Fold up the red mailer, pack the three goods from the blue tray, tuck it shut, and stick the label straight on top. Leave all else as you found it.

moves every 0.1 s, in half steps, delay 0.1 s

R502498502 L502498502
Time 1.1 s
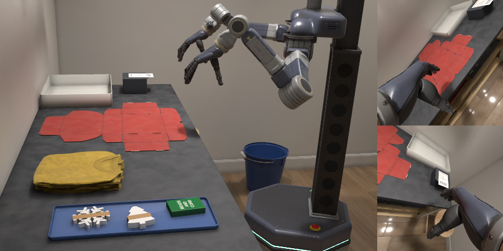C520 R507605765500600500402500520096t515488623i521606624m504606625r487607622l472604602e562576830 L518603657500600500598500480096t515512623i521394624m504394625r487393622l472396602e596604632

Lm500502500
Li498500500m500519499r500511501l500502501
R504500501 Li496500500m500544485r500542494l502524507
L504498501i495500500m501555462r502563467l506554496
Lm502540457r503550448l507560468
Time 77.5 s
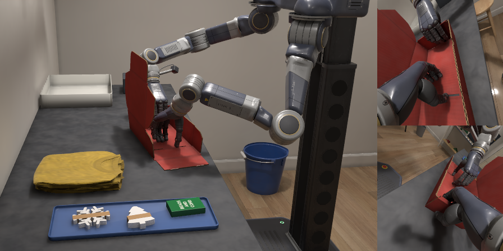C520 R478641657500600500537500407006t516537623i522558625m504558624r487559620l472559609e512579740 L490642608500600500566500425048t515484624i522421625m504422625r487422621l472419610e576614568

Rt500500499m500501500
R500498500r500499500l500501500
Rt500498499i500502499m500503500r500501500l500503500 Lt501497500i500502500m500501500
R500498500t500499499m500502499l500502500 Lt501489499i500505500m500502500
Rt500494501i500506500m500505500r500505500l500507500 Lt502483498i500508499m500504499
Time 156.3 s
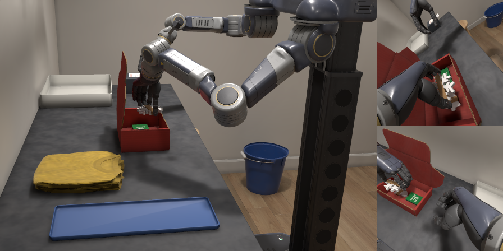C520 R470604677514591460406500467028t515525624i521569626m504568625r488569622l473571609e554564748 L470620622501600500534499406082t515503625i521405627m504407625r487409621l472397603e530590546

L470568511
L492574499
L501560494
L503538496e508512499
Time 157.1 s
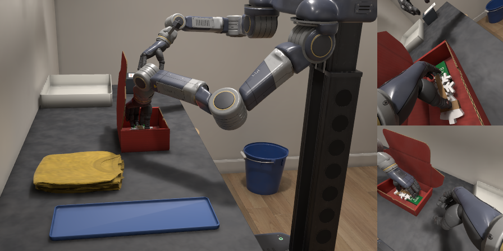C520 R470604677514591460406500467028t515525624i521569626m504568625r488569622l473571609e554564748 L466638623500600499534499406082t515503625i521405627m504407625r487409621l472397603e532596550

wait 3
L503500496
hold
hold
L502498498
hold
Lt500494501i500501500m500507500
Lt500498500i500501500m500503500
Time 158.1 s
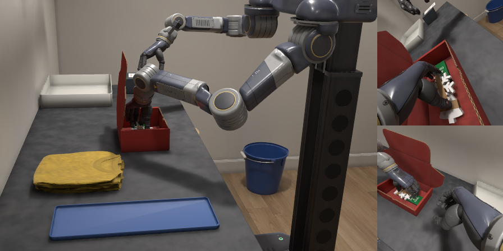C520 R470604677514591460406500467028t515525624i521569626m504568625r488569622l473571609e554564748 L466638623500600500534499406082t515503625i521405627m504407625r487409621l472397603e532596550

Lt500501500i500499500m500499500r500499500
Lt500502500i500497499m500498500r500497500
L502498498t500503500i500496499m500496500r500496500
Lt500503499m500496500r500496500
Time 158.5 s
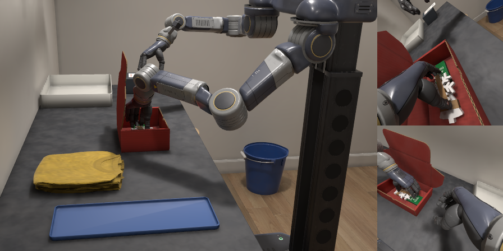C520 R470604677514591460406500467028t515525624i521569626m504568625r488569622l473571609e554564748 L466638623500600500534499406086t515505625i521403627m504406625r487408621l472397603e532596550

Lt500502500m500495500r500496500
Lt500502500i500495499m500493500r500490500l500499500
Li500494499r500492500l500500501
Lt500501500i500495499
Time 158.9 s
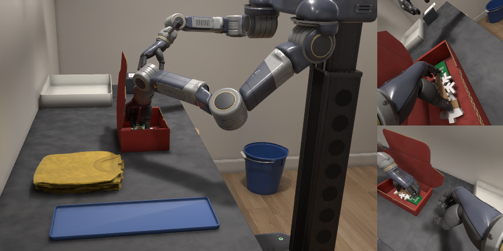C520 R470604677514591460406500467028t515525624i521569626m504568625r488569622l473571609e554564748 L466638623500600500534499406094t515508624i521401626m504398626r487398622l472396602e532596550

L502496498i500497499
L502486498t500501500
R501498496 L502470498l500501501
R498490477498498500500 L506442499i500499500l500500501
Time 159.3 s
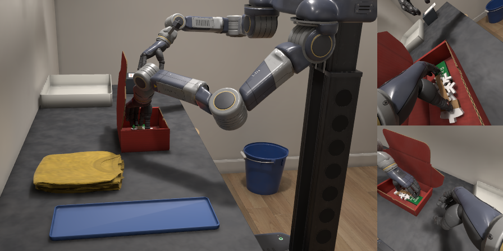C520 R470604677514591460406500467028t515525624i521569626m504568625r488569622l473571609e554564748 L466636623500600500534499406096t515510624i521397625m504396626r487396622l472397603e531595550

R496482457494496497500 L512416500
R492476442491496496500 L517408497502498500500e484466485
R489472437491496496500 L518414491502494498500t500497501i500503501m500503500r500503500l500501501
R491478450492496497500 L518438479505486495500t500494501i500501500m500501500
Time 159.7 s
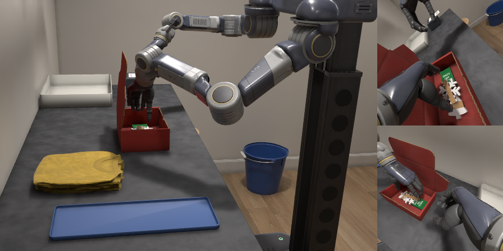C520 R469601669516589457406500465028t515525624i521569626m504568625r488569622l473571609e548563747 L468621623500600500535500406096t515510624i521397625m504396626r487396622l472399604e529590547

R495486469 L518464467507478493500t500496500i500501500m500502500r500503500l500502501
R500490480498500500500e485494495 L520478459507474493500t500497500i500501500m500504500r500503500
R501492482498500500500e487494496 L520480455507474493500t500497500r500505500l500502501
R501494484498498500500e487496496 L520484455508472491500t500497500m500505500l500502501
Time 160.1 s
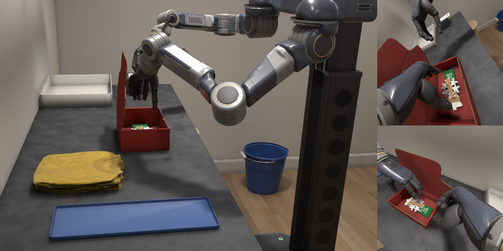C520 R467597661519587454407501463028t515525624i521569626m504568625r488569622l473571609e541562745 L471611617504600505549503413088t515504624i521403627m504399625r487400622l472401605e532590541

R499494484498498500500e487498496 L518486455508472491500t500496500i500501498m500505500r500505500
R499492484496500499500e489498496 L518484455508474491500t500496500i500503498m500505500r500504500l500502501
R499492486 L518482455508474491500t500498500i500495499m500501500r500501500l500502501
R499492486498498500500 L518482455507472493500t500492500i500497500m500503500r500502500l500504502
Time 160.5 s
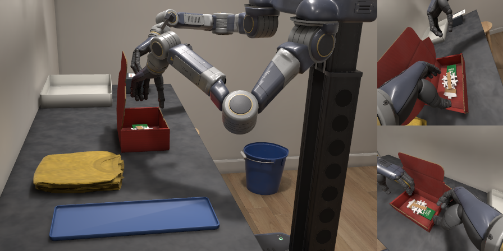C520 R466596657520585452407500462028t515525624i521569626m504568625r488569622l473571609e538561744 L476607606509599513568504427078t515499625i521407626m504406625r487407621l472403606e540594533

R499492484498498500500 L518484456507472493500t500496500i500507499m500505500r500505500
R499492484 L520484457508472491500t500496500i500507499l500504502
R499492484498500500500 L520484455510472492500t500497500i501504498m500505500r500505500l500504502e528506479
R499492484498498500500 L520484455508474491500i501506499m500505500r500505500l500504501
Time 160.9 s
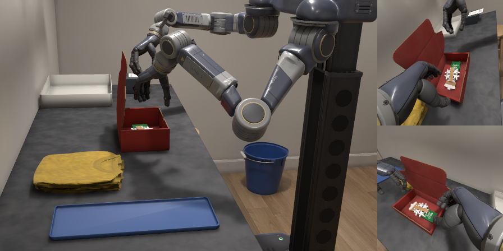C520 R466594654521585451408500462028t515525624i521569626m504568625r488569622l473571609e536561743 L480603596511597522583504444069t515494625i521409626m504411625r487411621l472408608e548597529

R501492484498498500500 L518484455508474491500t500497500i500508500m500505500r500505500l500505501
R501492484498498500500 L519482453509472494500t500497500i500505500m500505500r500505500l500503500
R499492484496498499500 L519482449509472494500t500497500i500505500m500505500r500505500l500504499
R498490479 L519480438511472494500t500496500i500505500m500505500r500505500l499503498
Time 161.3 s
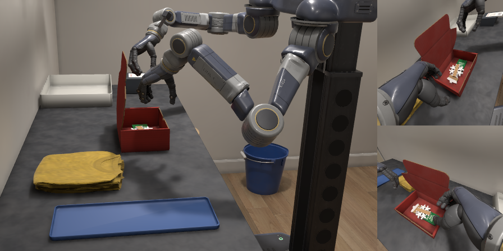C520 R465593650522584450408500460028t515525624i521569626m504568625r488569622l473571609e533561741 L484599586510595531593502463059t515490625i521416625m504417625r488417621l473417611e555600526

R496490475496500499500 L517478428515472495500t500496500i500505500m500505500r500505500l499505498
R497488471496498497500 L517476418517472497500t500496500i500505500m500505500r500504500l499501499
R495488471496498497500 L516474411519470497500t500496500i500505500m500505500r500505500l500505500e548510484
R495486469496498499500 L517474407521470498500t500496500i500505500m500505500r500504500l500504500e547508486
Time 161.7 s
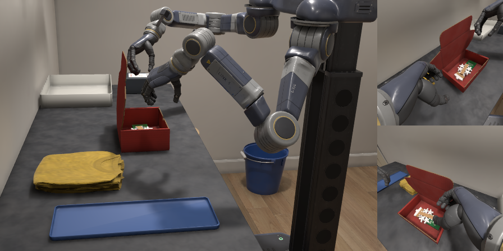C520 R464591644524582448409501459028t515525624i521569626m504568625r488569622l473571609e528561739 L487594570505590544599502485048t515486625i521423625m504424626r488423622l472421609e565603523

R497486469494498499500 L518474410520470500500t500495500i500505500m500505500r500505500l500506500e540508491
R497488471494498499500 L517476414518472499500t500495500i500505500m500504500r500504500e534506492
R497488473496498499500 L514478419517474497500t500495500i500504500m500503500r500504500l500503500
R497490481498498500500 L511484439513480498500t500495500m500502500
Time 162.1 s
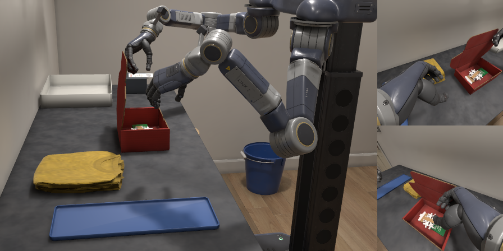C520 R463588637526580445409500458028t515525624i521569626m504568625r488569622l473571609e524560735 L490589551494582557600501508036t515480625i521429625m504429626r488429622l472427609e573604521

R498494487 L509490463508488499500i500502500
R501498496498500500500 L505494485504494501500t500493498i500504499m500503499
R502498500 Lt500498500i500501500m500501500
Re500496500 Li500499500
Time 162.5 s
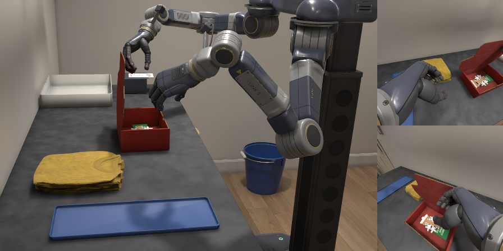C520 R462587635526579444410500457028t515525624i521569626m504568625r488569622l473571609e522561735 L491587543490579561599500517026t515474624i521433625m504432625r488431622l472428609e574605521

Lm500499500
hold
hold
L502498500
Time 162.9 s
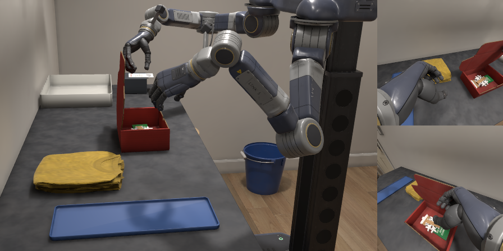C520 R462587635526579444410500457028t515525624i521569626m504568625r488569622l473571609e522560735 L491587544490579561599500516029t515475625i521431625m504431625r488431622l472428609e575604521

hold
L502498502
hold
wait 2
B499496497
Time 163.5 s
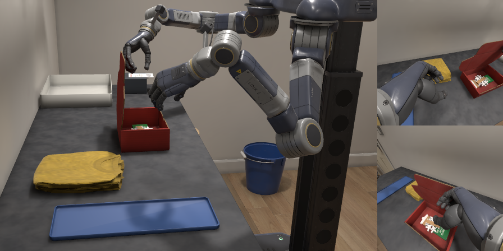C520 R462587635526579444410500457028t515525624i521569626m504568625r488569622l473571609e522560735 L491587544490579561599500516029t515475625i521431625m504431625r488431622l472428609e574604521

B496484490
L503498505 B492469481
B489458475
R503500519 L503494517498500500500 B489457473
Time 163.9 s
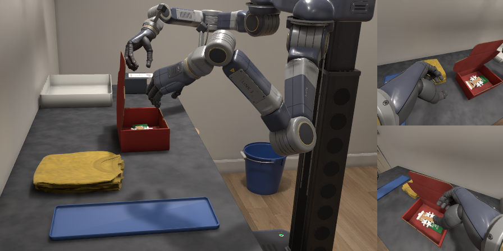C520 R463587653523579443408500462028t515525624i521569626m504568625r488569622l473571609e529560751 L487587561493578562599500511029t515475625i521431625m504431625r488431622l472428609e570604535

B491464478
B494479487
hold
hold
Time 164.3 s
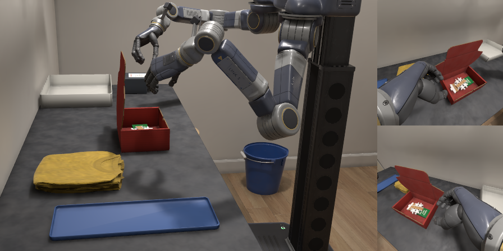C520 R466587674521578441406499466028t515525624i521569626m504568625r488569622l473571609e535560765 L485586580496579561600500507029t515475625i521431625m504431625r488431622l472428609e566604547

hold
hold
hold
hold
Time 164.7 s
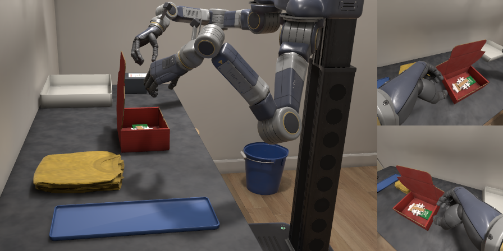C520 R465587670521579442406500466028t515525624i521569626m504568625r488569622l473571609e535560764 L485587577496579562600500507029t515475625i521431625m504431625r488431622l472428609e566604546

hold
hold
hold
hold
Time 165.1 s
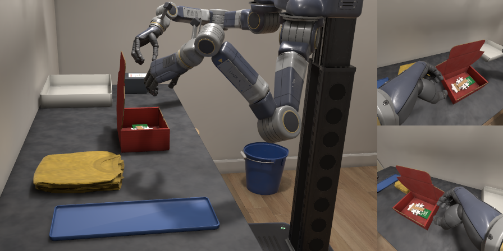C520 R466587671521579442406500466028t515525624i521569626m504568625r488569622l473571609e535560764 L485587577496579562600500507029t515475625i521431625m504431625r488431622l472428609e566604546

Re497516495
Re494540489
Re493560482
Re494572477
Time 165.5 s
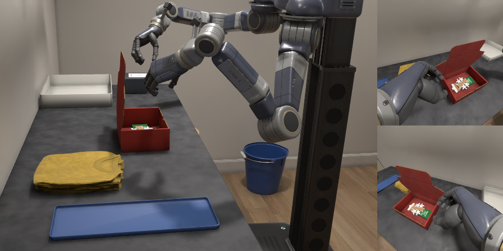C520 R466587671521579442406500466028t515525624i521569626m504568625r488569622l473571609e535564763 L485587577496579561600500507029t515475625i521431625m504431625r488431622l472428609e566604546

Re493570470
Re492564468
Re492554468
hold
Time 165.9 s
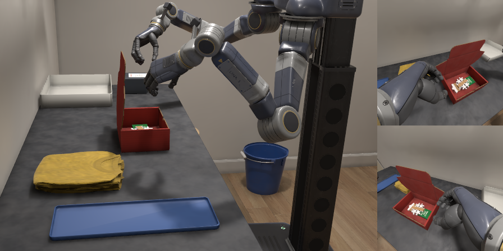C520 R466587671521579442406500466028t515525624i521569626m504568625r488569622l473571609e533582756 L485587577496579561600500507029t515475625i521431625m504431625r488431622l472428609e566604546

hold
hold
R490498498 L490498500
R473498493 L472498497
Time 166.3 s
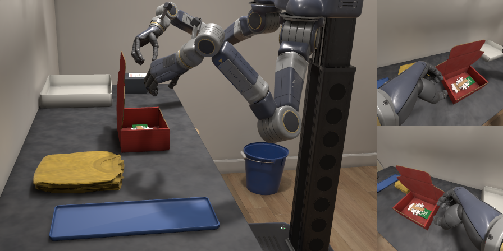C520 R465587671521579442406500466028t515525624i521569626m504568625r488569622l473571609e532582755 L484587577496579561600500507029t515475625i521431625m504431625r488431622l472428609e566604546

R450496485498502500500 L445498492502500500500
R429496477496504497500 L423496490504500501500
R415496475496504497500 L411494488
R415496473 L410496490502500500500
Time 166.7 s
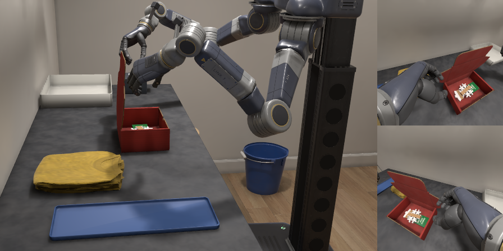C520 R449586666521577440405501467028t515525624i521569626m504568625r488569622l473571609e522579747 L468586575496578563600500506029t515475625i521431625m504431625r488431622l472428609e556598545

R436504470498504502500e457480458 L429506501
R461516469i500499500r500499500l500499500e475492469 L451518514502498502500t500498500r500501500l500501500
R490530468t500501500m500499500 L477530526t500499500i500501500m500501500
R508538467t500503500i500497500m500497500r500497500l500497500 L494538533t500497500i500504500m500503500r500503500l500504500e504520513
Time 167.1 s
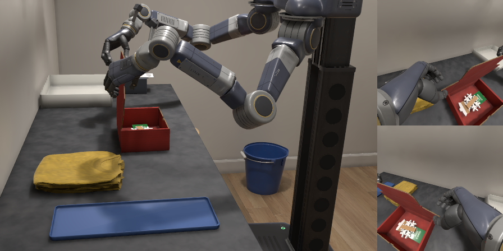C520 R439590659520577439405500469028t515525624i521568626m504568625r488568622l473570609e516577740 L456590577496577564600500507027t515474625i521431625m504432625r488431621l472429609e549595548

R513536472t500505499i500497499m500499500 L501534531t500494499i500502500m500501500
R510526479t500502500i500496500m500497500r500496500l500497500 L500526522t500496500i500502500m500502500r500503500
R507522483t500499500i500499500m499500500l500497500 L500522520t500497499i500501500m500501500r500503500l500503500
R507520485t500504499i500497499m500499499r500495500l500495500 L501520518t500492498i500505499m500503500r500505500l500505500
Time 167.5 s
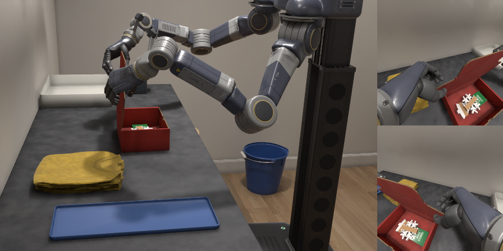C520 R441596654520577439405500469022t515529624i521565625m504566625r488565622l473567609e516581738 L456596582495577564600500507021t516469624i521434625m504434625r488435621l472433609e551599549

R508512491500502500500t500501500i500497500m500497500l500497500 L502510511t499497500i500505500m500504500
R507502497500504500500t500507500i500496500m500496500r500495500l500495500 L503502505500498500500m500504500r500505500l500505500
R504496501500504500500t500502501m500496501l500496500 Lt500500501i500503500m500505500r500504500
R504498503500504500500t500503500i500496500m500496500r500494500l500495500 L504498501500498500500t500498500i500504500m500505500r500505500l500505500
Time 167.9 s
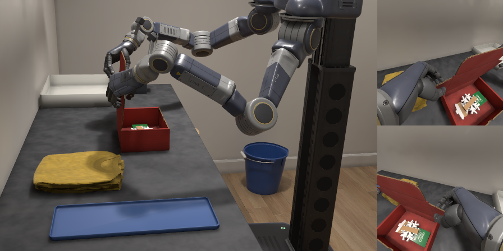C520 R442598652519577439404500471014t515532624i521561625m504563625r488559622l473562609e517582738 L456598584495577564600500508012t515466624i521439625m504438625r488440622l472439609e551601551

R504498503500504500500t500503500i500496500m500495500r500494500l500495500 L504498501500496500500t500496500i500504500m500505500r500505500l501505500
R504500501500508500500t500504500i500496500m500495500r500494500l500495500 L506498501500494500500i500504500m500505500r500505500l501505500
R510500502500522500500i500495500m500495500r500496499l500495500e510498514 L511500504500476500500t500497500i500505500m500505500r500505500l500505500
R518500501500538500500t500503500i500495500m500495500r500499499 L517500507500456500500t500496500m500505500
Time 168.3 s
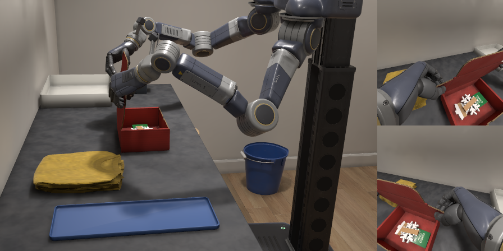C520 R442599652513577437402500480005t515536624i521556625m504556625r488553622l473555609e519582740 L456599585489577563598500517003t515463624i521445625m504445625r487446622l472445609e554603552

R522500500500546500500t500499500i500495500m500495500 L521500510500448500500t500501500i500505500m500504500r500500499l500502500
R521500498500546500500t500504499i500498499m500499499l500498500 L520500512500448500500t501494498i500502499m500501499r500502499l500502500
R519502495500548498500t502513495i499496497m500499498r500498499l500499500 L518500513500448500500t502485495i499505498m500502498r501504498
R520502491498550498500t503521492i499493496m500497497r500497499 L513502517500448500500t504477491i499507496m500503497
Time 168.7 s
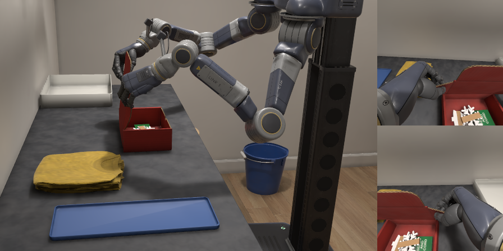C520 R445599652490577437401500515001t514536624i521551624m504553625r488555622l472554610e521585741 L460599586465577554584500555000t514463624i521449625m504446625r487445623l472448609e559610558

R521502487498552500500t503521492i499493497l501498499e482514464 L513502521500448498500i499507496m500505497r501506497e487512526
R519500485500554500500t502518493i499492496m500495498r501496498l501497499e474506453 L514502523500448498500i500509496m500506497l500501500e477504524
R521502483500554500500i499490496r501496498e468506439 L512502524500448500500e468502529
R524504480500552500500e466504431 L513502529500448500500t503482493r501505498e460498531
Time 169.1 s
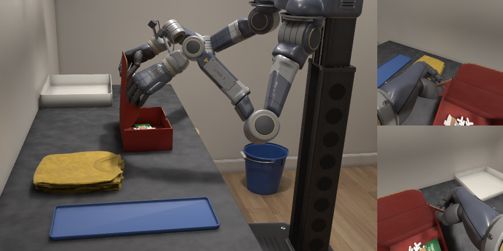C520 R448599651465577446415499553000t514540623i520552624m503553624r488554621l471552609e517588732 L461599588446577536556500583000t515460623i521447625m503446625r487446622l472449609e556612564

R529506473500552500500t502516494r500497499l502499500e466502419 L516504535500448500500i498512495m501507497e453492536
R532508469498550502500i500488495r500498499e471502414 L517508540500450502500e454492539
R539516474497538504500e484508432 L524516539499462506500
R546524482499524506500t501514495i501488496m501495498 L532524534499478508500
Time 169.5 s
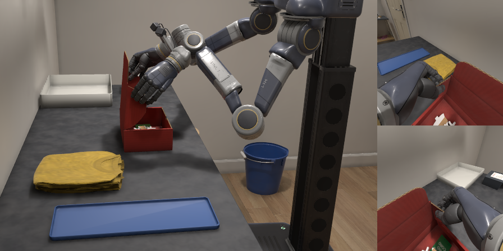C520 R453600648445574461440498580000t516541623i520555625m503553624r488551620l473551609e511589717 L465600594434574513522502598000t515459623i519445625m504447625r488450620l472449609e548612572

R548536490499510508500 L538534525499490508500i501512495m500505498r500499500
R547544496499500508500 L541542520499498508500
R543548500499496508500 L538548515499504508500
R536552500499496508500t497513495i498485494m500496498e527528521 L534552512497506508500t499484493i499514495m501504498
